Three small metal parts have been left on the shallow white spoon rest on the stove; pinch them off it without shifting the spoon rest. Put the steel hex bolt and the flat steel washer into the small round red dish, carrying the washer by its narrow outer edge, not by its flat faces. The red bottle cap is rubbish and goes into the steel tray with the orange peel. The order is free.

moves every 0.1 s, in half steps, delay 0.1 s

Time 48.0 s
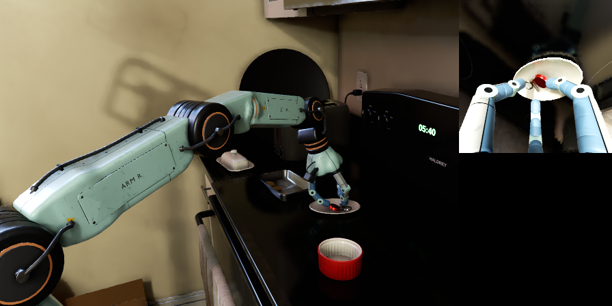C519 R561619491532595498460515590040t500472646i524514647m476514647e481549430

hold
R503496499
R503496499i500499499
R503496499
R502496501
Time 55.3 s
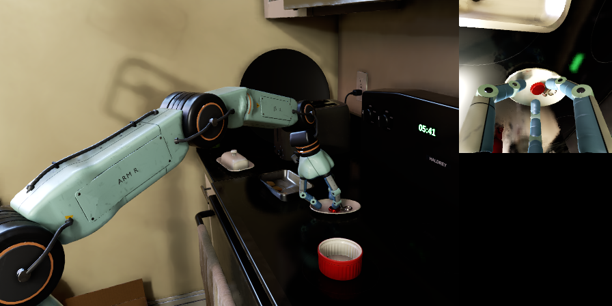C519 R556622493531595498595469492039t500474646i524514646m476514647e479544431

Rt500497501
hold
R498500499t500496501
R496500500
R496500500
R496502500
Rt500497501
Rt500496501
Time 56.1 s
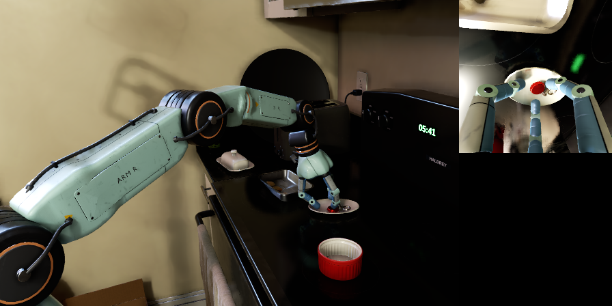C519 R555622492531595498595469492039t500473646i524514646m476514647e478543431

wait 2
R500498500
R502494501501500498500t500496502
R506490500499500491500
R507488498499500485500
R505492498499500480500t500502499
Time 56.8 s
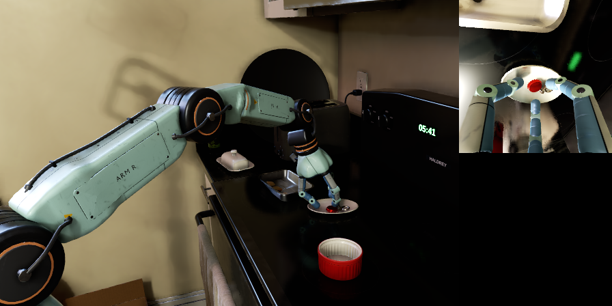C519 R556620492535594498593465492042t500469648i524514646m476514647e478542431

R505494498498500478500t500503498
R505498498498500478500t500503499
R504500500499500480500
R502504501499500487500
R500504500
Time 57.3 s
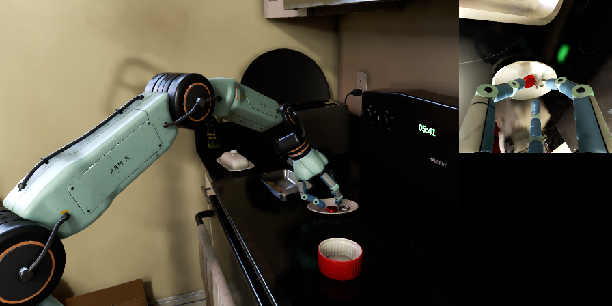C519 R557619492552586497585448493040t500472647i524514646m476514647e473535432

R500504500499500497500
hold
hold
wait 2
R501502498
R500504500
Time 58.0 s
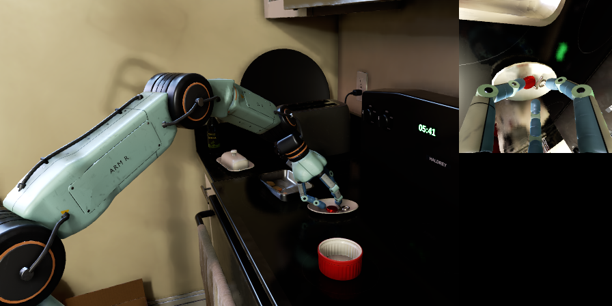C519 R557620492553585496585447493040t500472647i524514646m476514647e473535432

R500504500
hold
R500502500
R500504500
hold
R500500500
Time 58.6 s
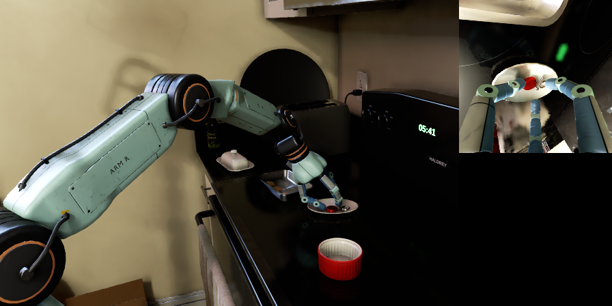C519 R557621492553585496585447493039t500473647i524514646m476514647e473535432

Rt500499500
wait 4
R501500498
R501498496
R502498494
R503500497
R505500498
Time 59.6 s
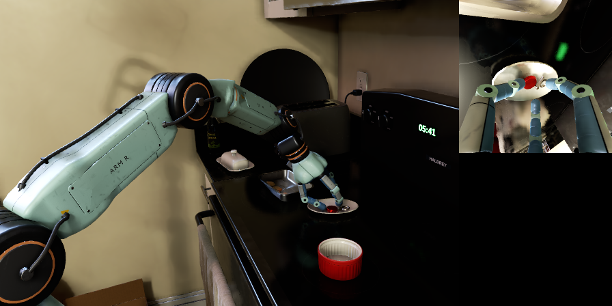C519 R558621491553585496585447493040t500472647i524514646m476514647e473535432

R504502500
R504500500
hold
hold
R502502501
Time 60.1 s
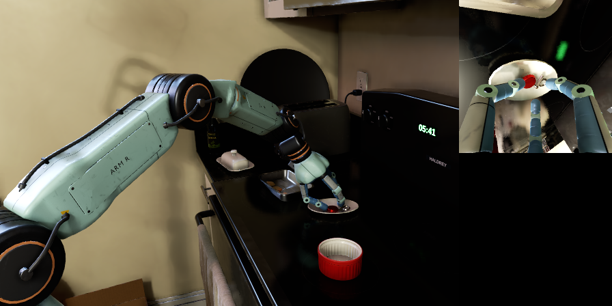C519 R559621491553585496585447493040t500472647i524514646m476514647e474535432

hold
Rt500501500
hold
R500500500
R500498500
R500496500
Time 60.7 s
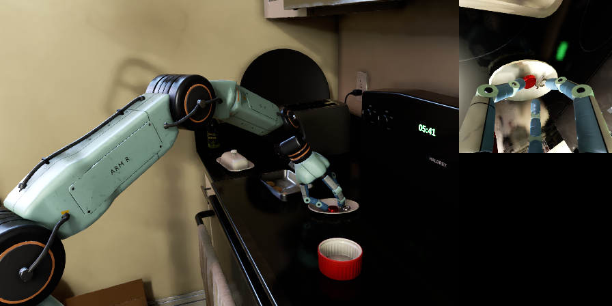C519 R559621491553585496585447493040t500472647i524514646m476514647e474535432

R503496499
R503496499
R502496501
R502496501
R502496501
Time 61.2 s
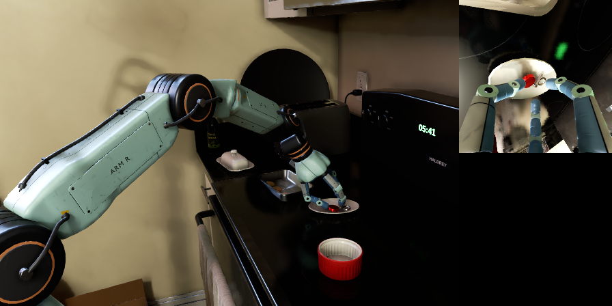C519 R559619491553585496585447493040t500472647i524514646m476514647e474535431

R503494499
hold
R503496499
R502496501
R502496501
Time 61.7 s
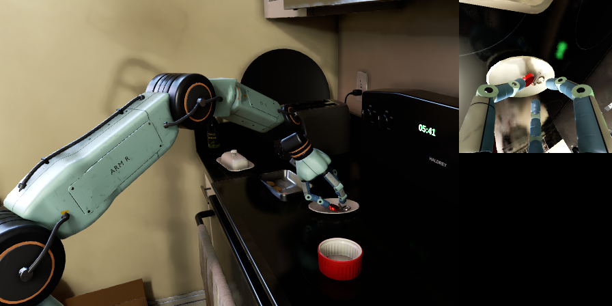C519 R560618491553585496585447493040t500472647i524514646m476514647e474535431

R502496501
R503496499
R503496499
R503496499
R502496501
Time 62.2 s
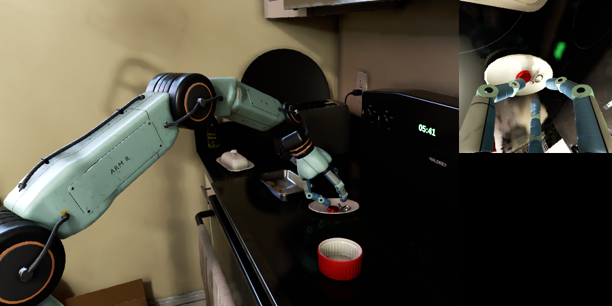C519 R560617491553585496585447493040t500473647i524514646m476514647e474535431

R502496501
R502496501
R503496499
R503498499
R503498499
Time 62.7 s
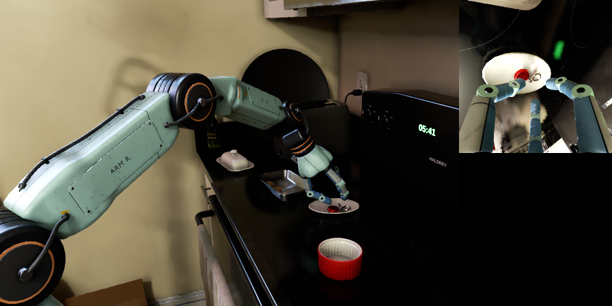C519 R561616491553585496585447493040t500473647i524514646m476514647e474535431

R503496499
R502496501
R502496501
R504496501
R504496500
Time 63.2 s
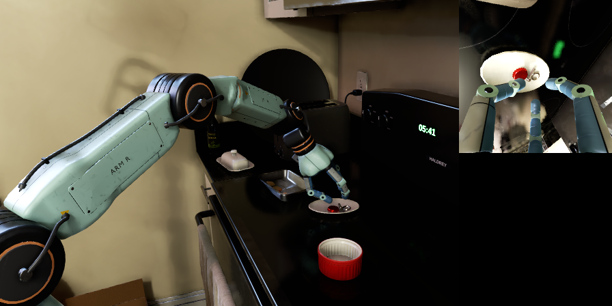C519 R562615491553585496585447493040t500473647i524514646m476514647e474535431

R503498499
R503498499
R503496499
R503498499
R504498500
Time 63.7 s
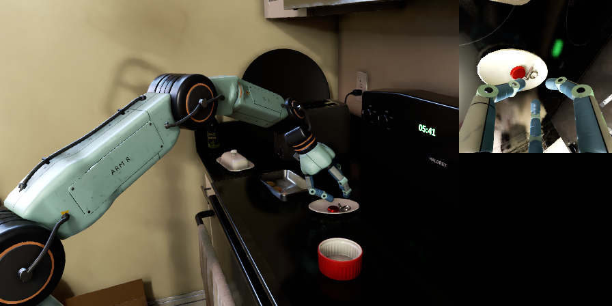C519 R562614490553585496585447493040t500473647i524514646m476514647e475535431

hold
R502498501
hold
hold
hold
R493502502500500504500
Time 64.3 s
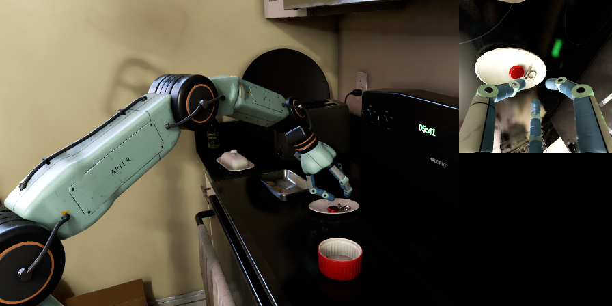C519 R563614490553585496585447493040t500473647i524514646m476514647e475535430

R488504504502500511500
R485508505502500518500
R483514504501500520500
R485520505501500520500
R487520506501500520500
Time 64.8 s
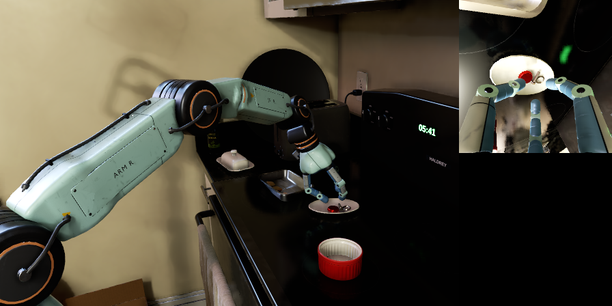C519 R559617492541591497591459492040t500473647i524514646m476514647e476538431

R490522503503500516500
R496520500502500511500
R498514499502500507500
R497510501
hold
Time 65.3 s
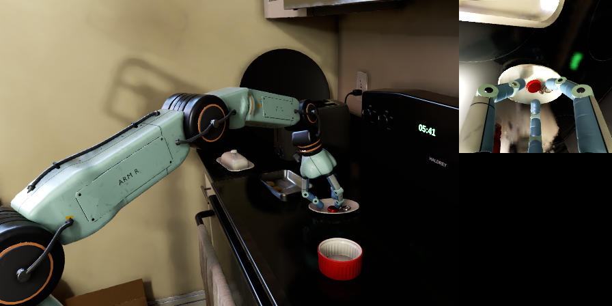C519 R557621492531595499595469492040t500473647i524514646m476514647e479545431

hold
hold
R498500499
R494500500
R491500501
R491500501
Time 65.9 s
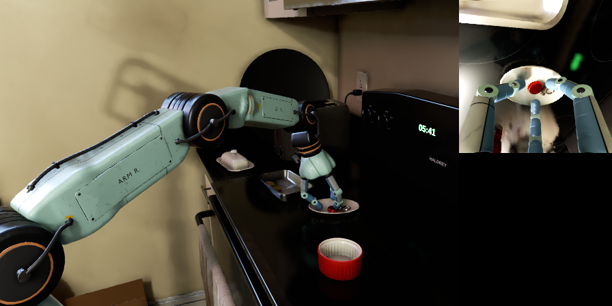C519 R556622492531595499595469492040t500473647i524514646m476514647e479544431

R493500502
R495500502t500499500
R496500500t500498500
hold
hold
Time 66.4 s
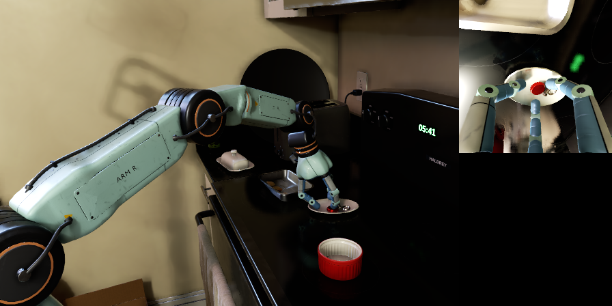C519 R555622493531595499595469492039t500473646i524514646m476514647e478542431

hold
R500496500t500498501
R502488501
R504482500
R504480500498498499500t500501500
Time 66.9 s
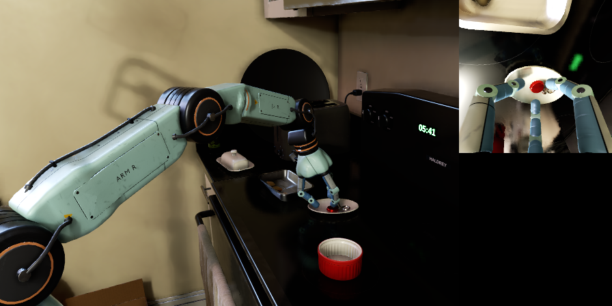C519 R555620493531595499595469492041t500471647i524514646m476514647e478542431

R504486500496486500500
R502494501491470501500
R503498499485452501500
R503498499478438500500
R505496498476432502500
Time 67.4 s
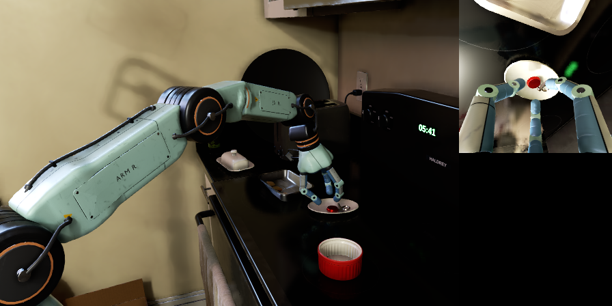C519 R556617492531595498591470528040t500472647i524514646m476514647e478541431

R504498500478432502500
R504500500478432502500
R504502500478432500500
R504502500478430500500
R503502499478432502500
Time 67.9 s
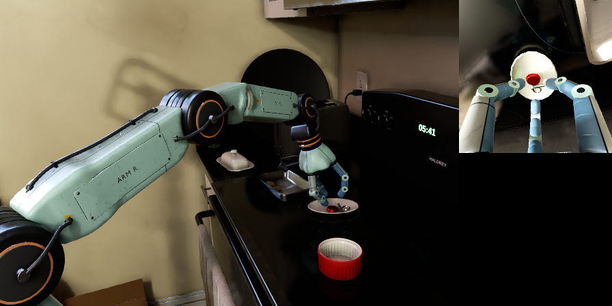C519 R557618492531595498560481578040t500472647i524514646m476514647e479543431

R503502499476432502500
R504504500476430502500
R504502500478430500500
R503504499478432500500
R503502499478438500500
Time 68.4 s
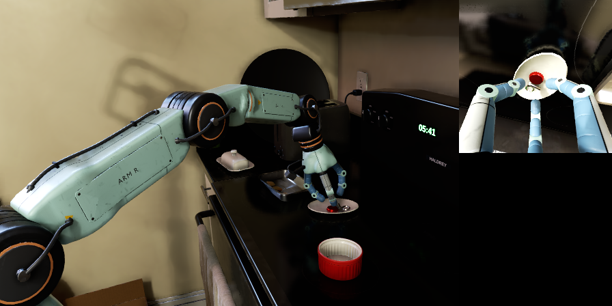C519 R558618492532595498500501600040t500472647i524514646m476514647e479544431

R502504501482444502500
R502502501487458501500
R503502499489470500500
R500508500494484500500
R500514500
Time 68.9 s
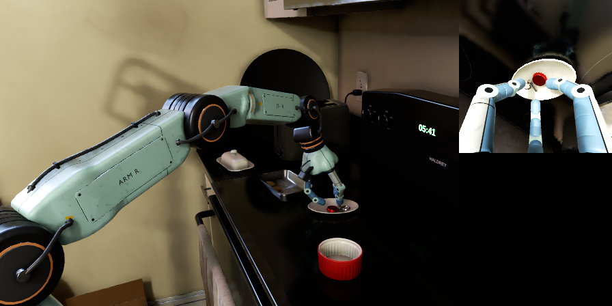C519 R558619492532595498460515590040t500472647i524514646m476514647e480545431

R500514500
R500508500
R500504500
hold
hold
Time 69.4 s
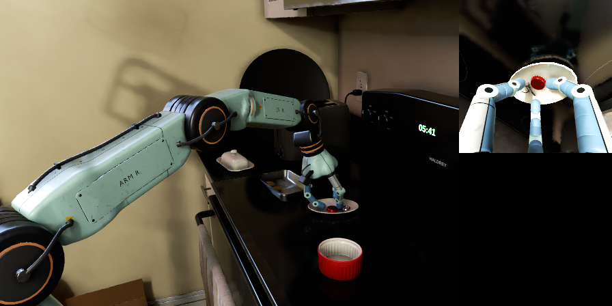C519 R558622492532595498460515590040t500472647i524514646m476514647e480546431

hold
R500500500
R500502500
hold
R500504500
hold
R500502500
R500502500
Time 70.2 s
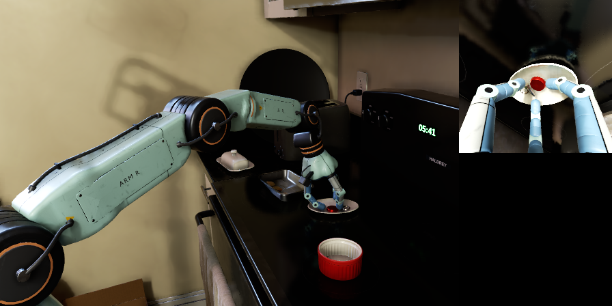C519 R558622492532595498460515590040t500472647i524514646m476514647e480546431

hold
R500502500
R500502500
R500500500i500500501
hold
hold
Ri501501501
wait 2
R500500500
hold
R504500500i502501500
R505500498
R505500498
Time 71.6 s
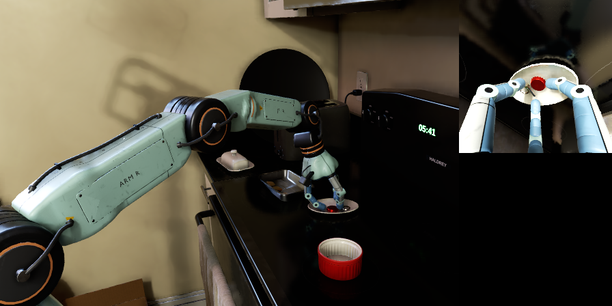C519 R559622491532595498460515590040t500472647i524514647m476514647e480546431

R504500500
R504502501i500499500
Ri499499500
R503500499
R503498499
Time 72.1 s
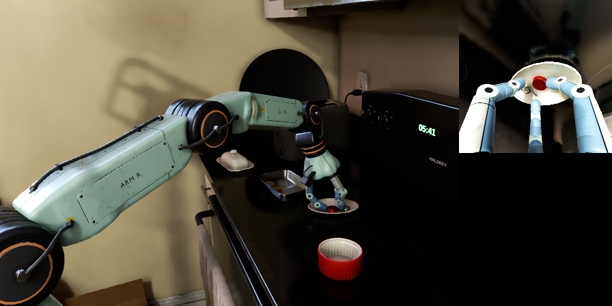C519 R560622492532595498460515590040t500472647i525514647m476514647e481548431

hold
R500496500
R500496500
R502496501
R503496499
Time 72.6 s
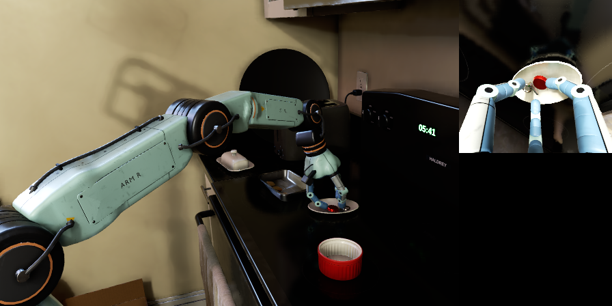C519 R560621491532595498460515590040t500472647i525514647m476514647e481548431

R503496499
R502494501
R502496501
R502496501
R502496501
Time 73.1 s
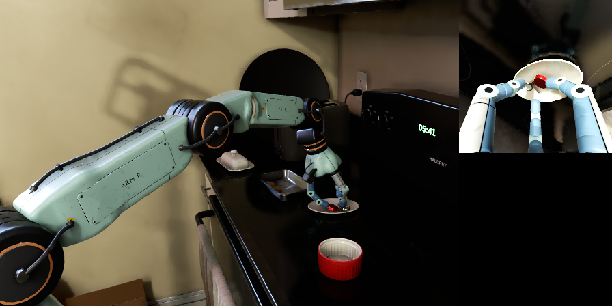C519 R560620491532595498460515590040t500472647i525514647m476514647e481548431

hold
hold
R501500498
R503498499i499500499
R503496499
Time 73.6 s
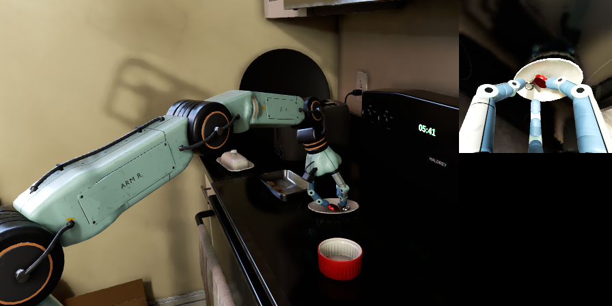C519 R561619491532595498460515590040t500472647i525514647m476514647e481548431

R502496501
R502496501
R502496501
R503496499
R504496500
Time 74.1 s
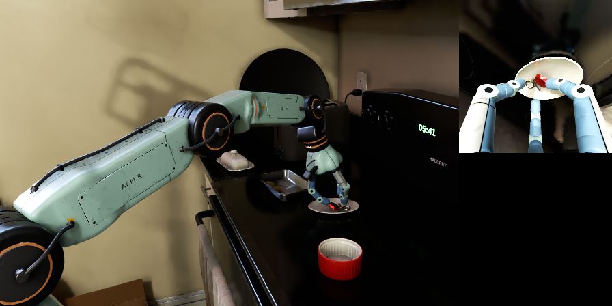C519 R561618491532595498460515590040t500472647i524514646m476514647e481549431

Ri500500501
R503498499
R503496499
hold
R502498501
